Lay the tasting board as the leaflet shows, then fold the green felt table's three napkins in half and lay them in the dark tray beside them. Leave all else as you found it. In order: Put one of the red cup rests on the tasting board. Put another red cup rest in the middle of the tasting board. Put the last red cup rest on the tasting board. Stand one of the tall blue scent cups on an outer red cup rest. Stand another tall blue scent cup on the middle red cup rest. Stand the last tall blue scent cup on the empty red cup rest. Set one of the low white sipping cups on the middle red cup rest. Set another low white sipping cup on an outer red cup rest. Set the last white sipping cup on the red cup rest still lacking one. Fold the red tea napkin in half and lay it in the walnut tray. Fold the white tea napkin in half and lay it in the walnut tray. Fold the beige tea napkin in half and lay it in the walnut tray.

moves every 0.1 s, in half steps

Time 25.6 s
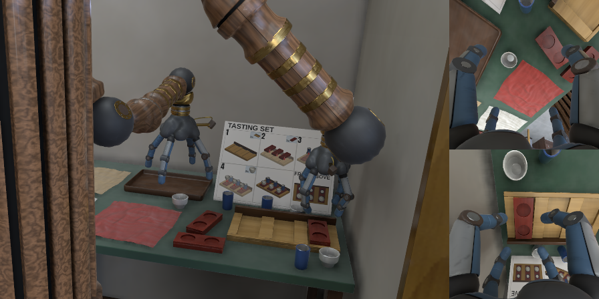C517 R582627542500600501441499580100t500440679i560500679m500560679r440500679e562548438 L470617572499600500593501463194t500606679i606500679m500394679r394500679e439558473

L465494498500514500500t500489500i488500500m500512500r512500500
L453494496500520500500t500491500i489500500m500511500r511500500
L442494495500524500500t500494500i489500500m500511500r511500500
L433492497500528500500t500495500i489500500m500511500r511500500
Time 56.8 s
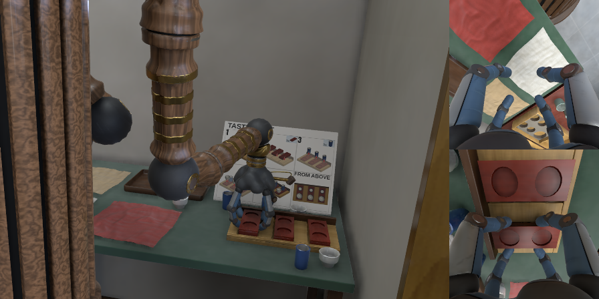C517 R531648552500600500418500443079t500450678i549498678m498549678r450502678e478582462 L383608568500600500483500401079t500550679i549500679m500451679r451500679e437559482

hold
Rt500506498i493504498m504493498r508496498
Rt500501500i499500500m500499500r501500500
Rt500499500i501500500m500501500r499500500
Rt500498500i502501500m501502500r499499500
Rt500498500i502501500m501502500r498498500
Rt500497500i503501500m501503500r498499500
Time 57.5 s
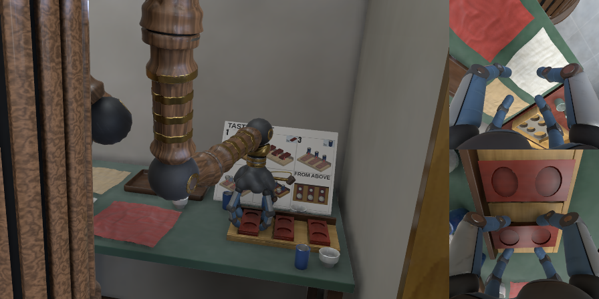C517 R531648552500600500418500443084t500448679i551498678m497551678r448503679e478582462 L383608568500600500483500401079t500550679i549500679m500451679r451500679e437559482

Rt500491500i510502500m502509500r491498500
Rt500490500i510502500m502510500r490498500
Rt500494500r493498500
hold
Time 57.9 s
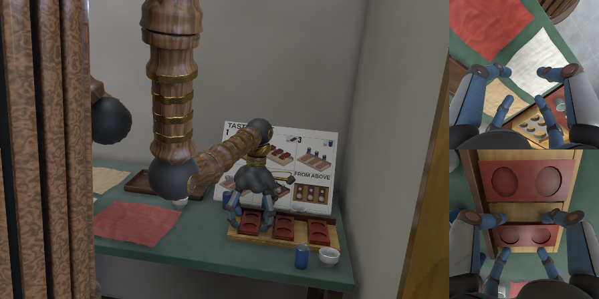C517 R531648552500600500418500443102t500438679i561499678m499561678r439501679e478582462 L383608568500600500483500401079t500550679i549500679m500451679r451500679e437559482

hold
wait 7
R497490500
R497480500e492498509
R499468498e492498512
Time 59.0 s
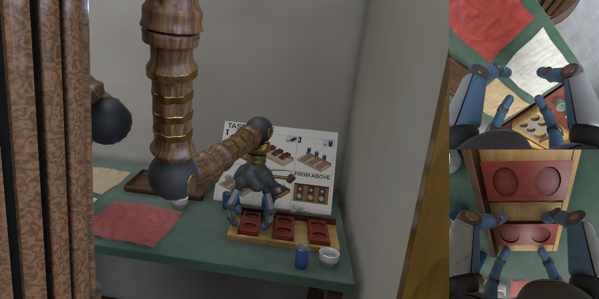C517 R531646552500600501418500443104t500439679i562500678m499562678r438500679e477582462 L383608568500600500483500401079t500550679i549500679m500451679r451500679e437559482

R497460500
R493456508499504498500
R490460516499510498500
R487470518500518500500
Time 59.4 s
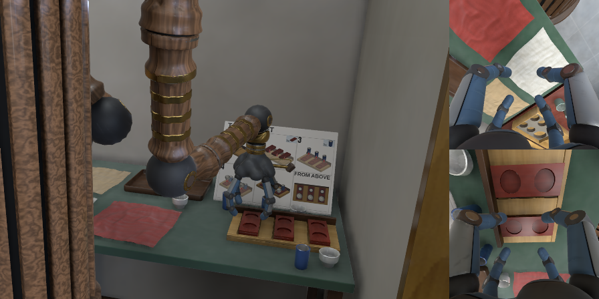C517 R530638554501600500416501445104t500439679i562500678m499562678r438500679e476581465 L383608568500600500483500401079t500550679i549500679m500451679r451500679e437560482

R488482517500526500500
R488488517500530500500
R486490521500530500500
R485490522500530500500
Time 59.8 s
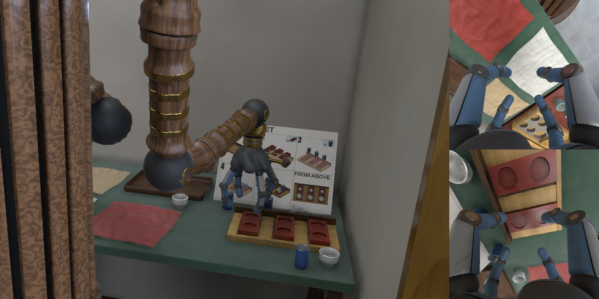C517 R527635558501600500407501464104t500439679i562500678m499562678r438500679e474580469 L383608568500600500483500401079t500550679i549500679m500451679r451500679e437560482

R483490524500530500500e480486536
R483488527500530500500
R484488525500530500500
R484488525500530500500
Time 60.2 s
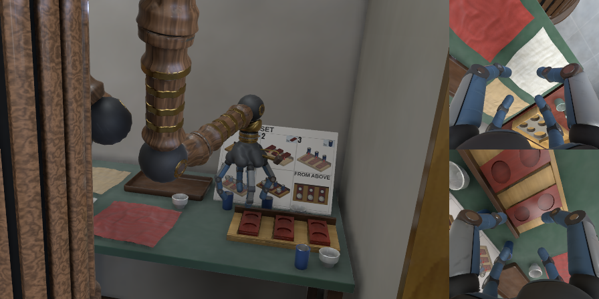C517 R524633564500600500401500487104t500439679i562500678m499562678r438500679e470577476 L383608568500600500483500401079t500550679i549500679m500451679r451500679e437560482

R484490525500530500500
R484490525500530500500
R488490523500530500500e503490520
R486492521500530500500e511494514
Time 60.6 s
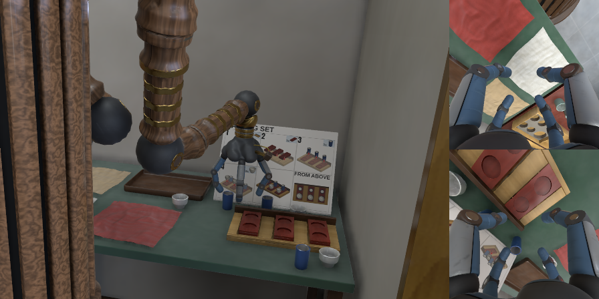C517 R521631570500600500401500510104t500439679i562500678m499562678r438500679e468575481 L383608568500600500483500401079t500550679i549500679m500451679r451500679e437559482

R488496520500530500500e510496512
R486494524502530499500e510494515
R486496524502530499500e509492518
R486498524500530500500e509490518
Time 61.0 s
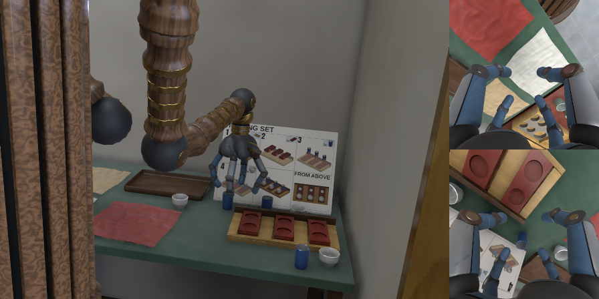C517 R518630575501600500406501533104t500439679i562500678m499562678r438500679e470574483 L383608568500600500483500401079t500550679i549500679m500451679r451500679e437559482

R487498526501530502500e511490520
R487500526501530502500e503490520
R488502523502530499500e502490519
R488502523502530499500e507492518
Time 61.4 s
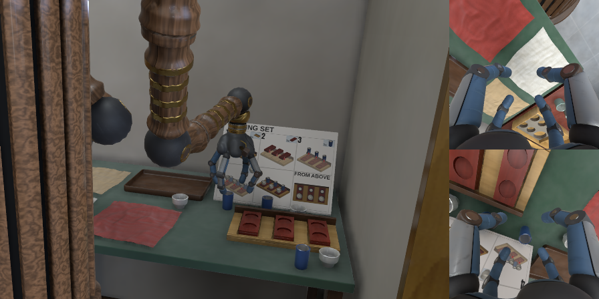C517 R516631581501600499416501554104t500439679i562500678m499562678r438500679e471572487 L383608568500600500483500401079t500550679i549500679m500451679r451500679e437559482

R489500522501530502500e509492518
R489502522501530502500e506490521
R489500522502528499500e503488520
R489502519502526499500e504488517
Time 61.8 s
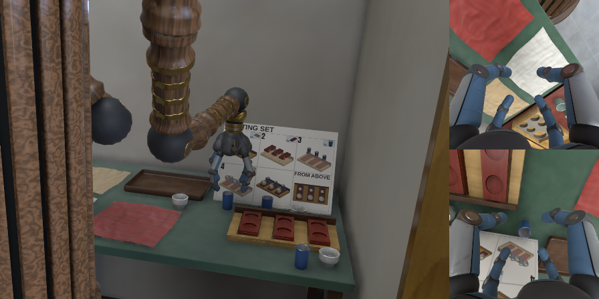C517 R514631586500600500430501572104t500439679i562500678m499562678r438500679e472571490 L383608568500600500483500401079t500550679i549500679m500451679r451500679e437559482

R493500516500522500500e505490516
R493500511500516500500e506492513
R495500507500510500500
R498500501500506500500
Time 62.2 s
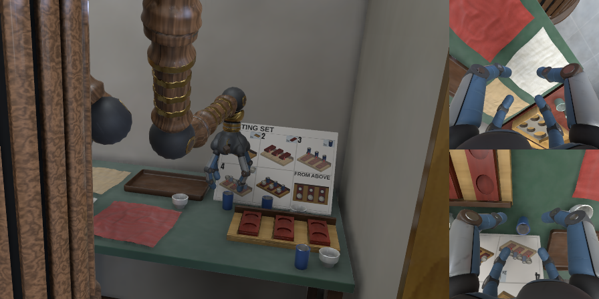C517 R512632589501600499440501580104t500439679i562500678m499562678r438500679e473569493 L383608568501600500483500401079t500550679i549500679m500451679r451500679e437559482

hold
R499498498
hold
Rt500502500i498500500m501498500r503500500
R499500498t500508500i492500500m501492500r508500500
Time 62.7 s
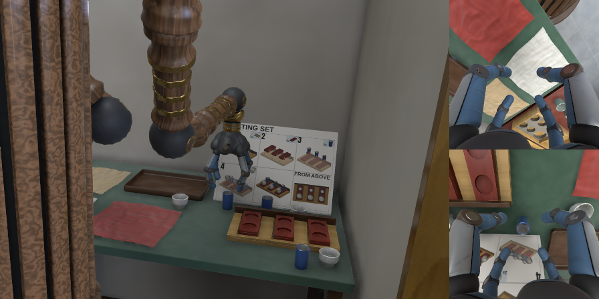C517 R512632589501600499441501581102t500440679i561500678m500561678r439500679e473569493 L383608568501600500483500401079t500550679i549500679m500451679r451500679e437559482

R500504497t500512500i489500500m500489500r512500500
R502508499503500500500t500512500i489500500m500489500r512500500
R502512499t500512500i489500500m500489500r512500500
R500514500t500510500i489500500m500489500r511500500
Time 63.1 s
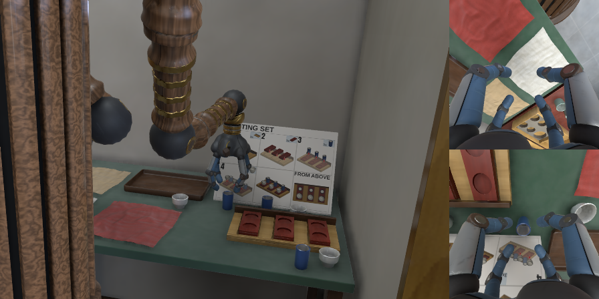C517 R513634590500600500441500581073t500455679i548500678m500548678r454500679e473569492 L383608568501600500483500401079t500550679i549500679m500451679r451500679e437559482

R500516500t500505500i490500500m500491500r505500500
R500518500t500503500i496500500m500496500r505500500
R502518499t500501500i500501500m500501500r501500500
R500516500t500504499i496500499m500496499r506500499
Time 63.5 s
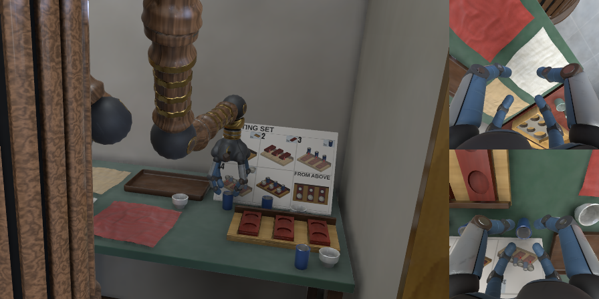C517 R513639590500600500441500581063t500460679i542500679m500542678r459500679e474569492 L383608568501600500483500401079t500550679i549500679m500451679r451500679e437559482

R499518498t500501500i498500500m500499500r501500500
R499518498t500502499i496500499m500497499r504500499
R497518497t500506498i491500497m500491497r509500497
R499514498t500499501i501500501m500500501r499500501
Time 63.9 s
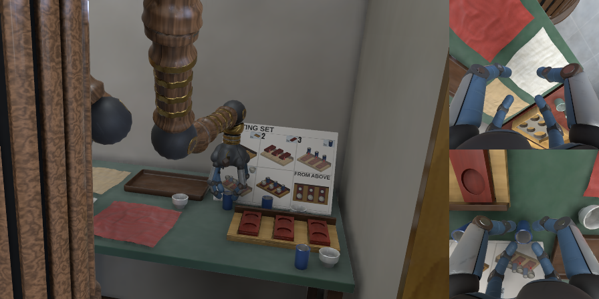C517 R513643590500600500441500581052t500464677i535500677m500536676r466500677e474569492 L383608568501600500483500401079t500550679i549500679m500451679r451500679e437559482

R499512498
R499508498r494500502
R499506498
Rr499500500
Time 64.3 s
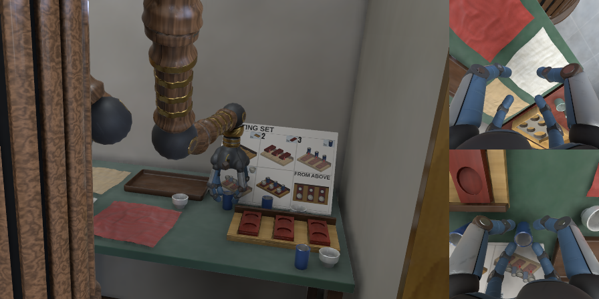C517 R513645590500600500441500581059t500461679i540500679m500540679r460500679e475569492 L383608568501600500483500401079t500550679i549500679m500451679r451500679e437559482

hold
hold
Rt500506500i495500500m500495500r505500500
hold
Rt500506500i494500500m500495500r505500500
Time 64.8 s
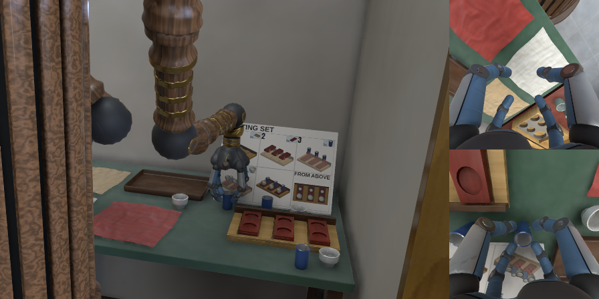C517 R513645590500600501441500581050t500466679i536500679m500536679r464500679e475569492 L383608568501600500483500401079t500550679i549500679m500451679r451500679e437559482

Rt500506500i494500500m500495500r506500500
Rt500506500i494500500m500495500r506500500
Rt500506500i494500500m500495500r506500500
Rt500506500i494500500m500495500r506500500
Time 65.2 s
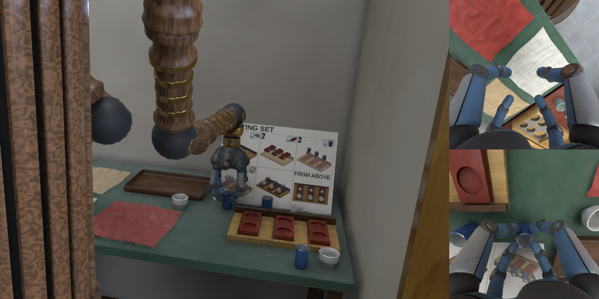C517 R513645590500600501441500581038t500473679i529500679m500530679r471500679e475569492 L383608568501600500483500401079t500550679i549500679m500451679r451500679e437559482

Rt500506500i494500500m500495500r506500500
Rt500501500i494500500m500495500r506500500
Rt500500499i499500499m500500499r503500499
Rt500506497i494500497m500494497r505500497
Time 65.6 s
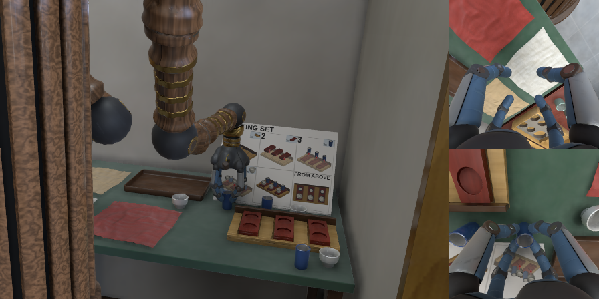C517 R513645590500600501441500581036t500474680i527500680m500529679r474500680e475569492 L383608568501600500483500401079t500550679i549500679m500451679r451500679e437559482

Rt500510496i490500494m500490495r509500495
Rt500511495i486500493m500487494r512500494
Rt500507497i490500496m500490496r509499496
hold
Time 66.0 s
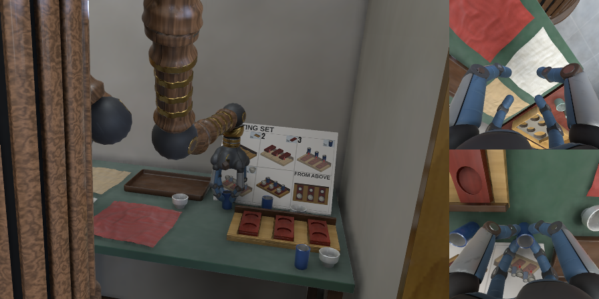C517 R513645590500600501441500581033t500476679i526500679m500529679r475501679e475569492 L383608568500600500483500401079t500550679i549500679m500451679r451500679e437559482

hold
hold
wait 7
R500492497
R500484497
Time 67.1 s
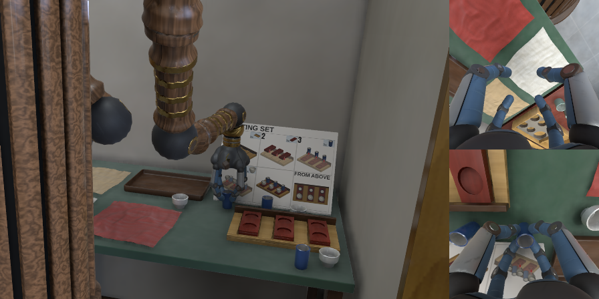C517 R513644590500600501441500581033t500476679i526500679m500529679r475500679e475569492 L383608568501600500483500401079t500550679i549500679m500451679r451500679e437559482

R497476497
R497468497
R499458498
R500454497498498501500
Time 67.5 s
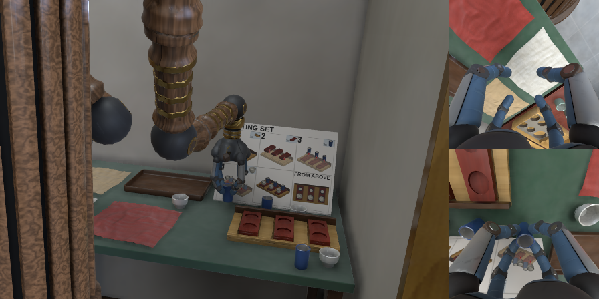C517 R513637590500600501441500581033t500476679i526500679m500529679r475500679e474570492 L383608568501600500483500401079t500550679i549500679m500451679r451500679e437559482

R505456491
R511462481i489500495m501490496
R516476469t500508496m501489495r510499495
R521488463t500509496i488500494m501488495r511499495e500510484
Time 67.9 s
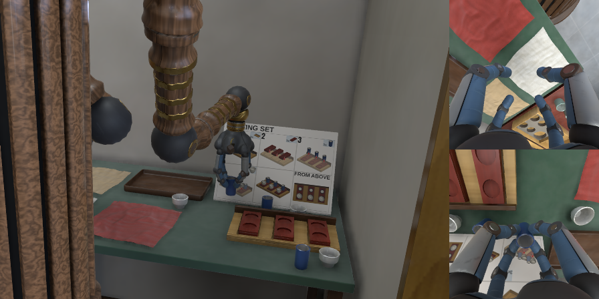C517 R516630585500600500441500580033t500476679i526500679m500529679r475500679e475571490 L383608568501600500483500401079t500550679i549500679m500451679r451500679e437559482

R525496457i486500493m501487494r512499494
R523498458
R524498460
R526500459
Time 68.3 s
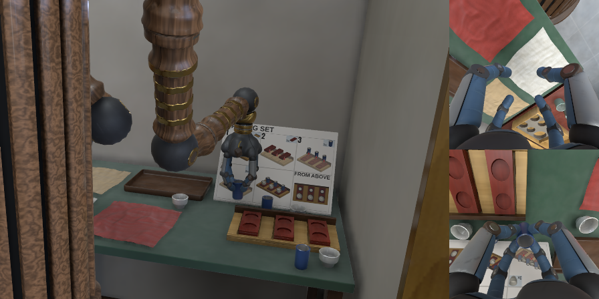C517 R521630577500600500441500580033t500476679i526500679m500528679r475500679e476574484 L383608568501600500483500401079t500550679i549500679m500451679r451500679e437559482

R524500460
R523500458
R523498458
R523498458
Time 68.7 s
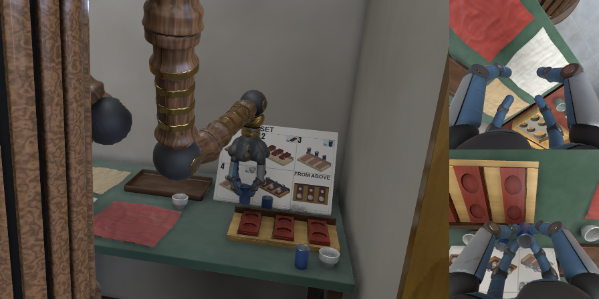C517 R527630568500600500441500580033t500476679i526500679m500528679r475500679e478577478 L383608568501600500483500401079t500550679i549500679m500451679r451500679e437560482

R524498460
R523502461
R518506468
R513510474
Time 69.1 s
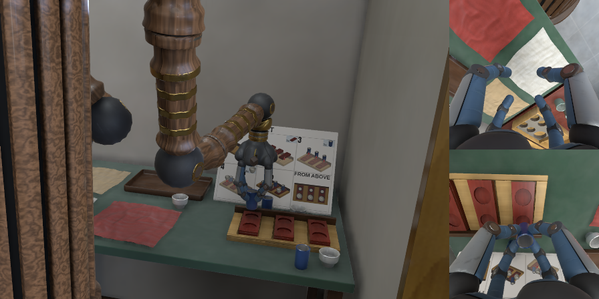C517 R532631560500600500441500580033t500476679i526500679m500528679r475500679e480579472 L383608568500600500483500401079t500550679i549500679m500451679r451500679e437560482

R506514485
R501514494
hold
hold
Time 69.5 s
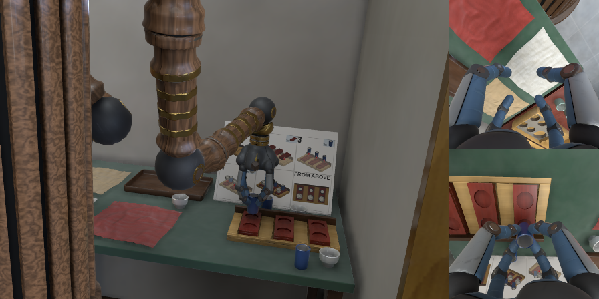C517 R532634559500600500441500580033t500476679i526500679m500528679r475500679e480580471 L383608568500600500483500401079t500550679i549500679m500451679r451500679e437560482

hold
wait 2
R497502500
R497506500
R497508500
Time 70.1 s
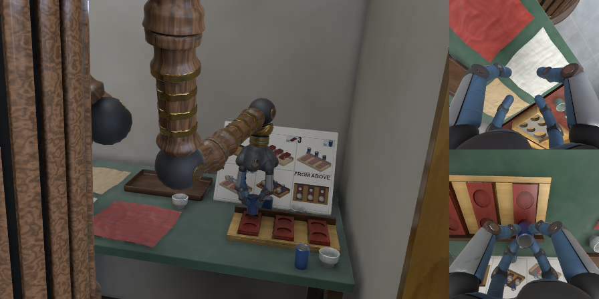C517 R532635560500600500441500580033t500476679i526500679m500528679r475500679e480580470 L383608568500600500483500401079t500550679i549500679m500451679r451500679e437560482

R497508500
R496506498
R496506498
R499506498
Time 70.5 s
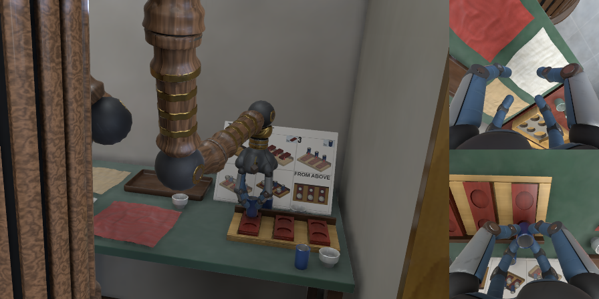C517 R532637560500600500441500580033t500476679i526500679m500528679r475500679e480580470 L383608568500600500483500401079t500550679i549500679m500451679r451500679e437559482

R499506498
R499506498
R499508498
R499508498
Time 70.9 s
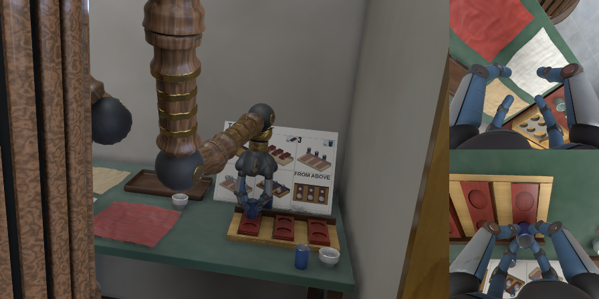C517 R532639560500600500441500580033t500476679i526500679m500528679r475500679e480580470 L383608568500600500483500401079t500550679i549500679m500451679r451500679e437560482

R499506498
hold
R499498498
R497498500
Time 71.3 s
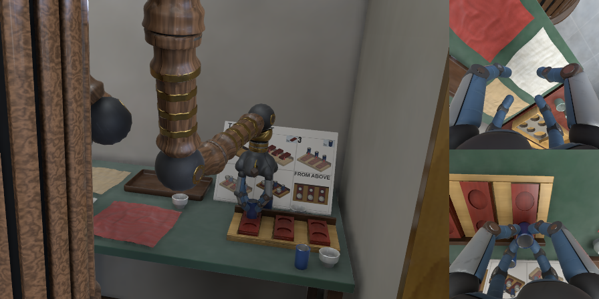C517 R532639560500600500441500580033t500476679i526500679m500528678r475500679e480580470 L383608568500600500483500401079t500550679i549500679m500451679r451500679e437559482

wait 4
Rt500508496i489501495m501491496r509499496
Rt500503499i496500499m500496499r503500499
Rt500499500i501500500m500501500r499500500
Rt500499500i501500500m500501500r499500500
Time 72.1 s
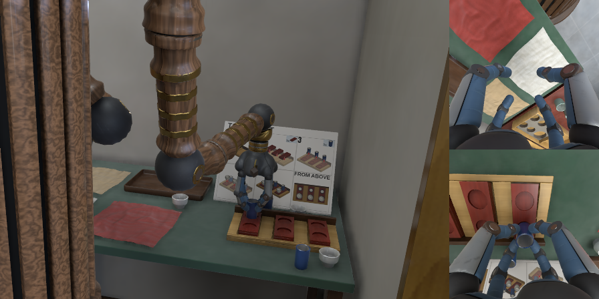C517 R532639560500600500441500580035t500474680i527500680m500529679r474500679e480580470 L383608568500600500483500401079t500550679i549500679m500451679r451500679e437559482

Rt500498500i502500500m500502500r498500500
Rt500498500i502500500m500502500r498500500
Rt500494500i505500500m500505500r495500500
Rt500489499i509500499m500510500r490500500
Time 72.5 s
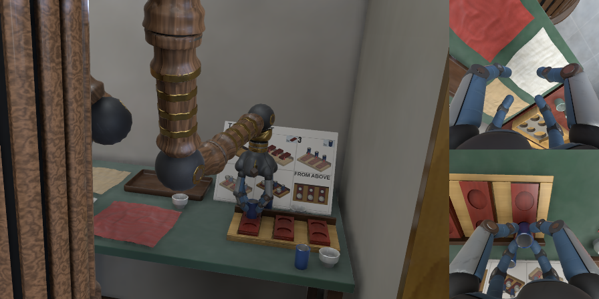C517 R532639560500600500441500580044t500469680i531500679m500533679r470500679e480580470 L383608568500600500483500401079t500550679i549500679m500451679r451500679e437560482

Rt500489499i510500499m500511500r489500500
Rm500507500
Rm500502500
Rm500499500
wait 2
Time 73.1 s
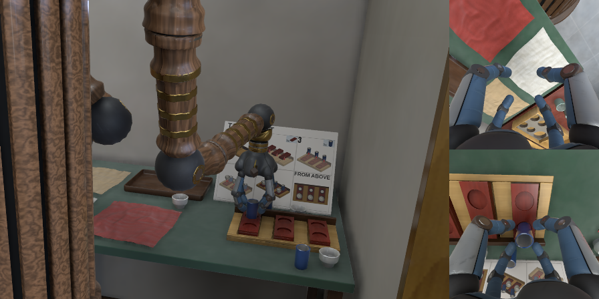C517 R532639560500600500441500580060t500460679i539500679m500540679r460500679e480580470 L383608568500600500483500401079t500550679i549500679m500451679r451500679e437560482

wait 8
R499490498500502500500
R499482498
R499474498
R499466498
